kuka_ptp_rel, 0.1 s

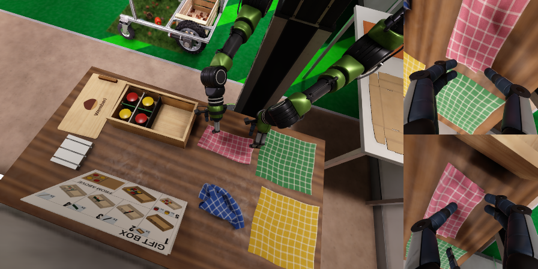R joints 10 -19 96 39 -50 115, 383 -218 82, 6 1 -100, -81 -59 -5, 49, tips 0 -33 145, 12 33 147, -12 33 146. L joints -36 1 80 23 -90 51, 384 -25 82, 29 -2 -96, -90 -33 -27, 49, tips 0 34 145, 12 -33 146, -12 -32 146. Torso joints 843. Base. Camera 777 -179 813, -41 -8 -91, -34 94 7

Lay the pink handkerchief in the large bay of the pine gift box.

R: PTP_REL {A1 -0.40, A2 1.70, A3 -1.29, A4 0.12, A5 -2.54, A6 -1.34}
R: GRIP(49.4)
L: PTP_REL {A1 -0.04, A2 -0.45, A3 0.25, A4 1.15, A5 2.01, A6 2.53}
L: GRIP(49.7)
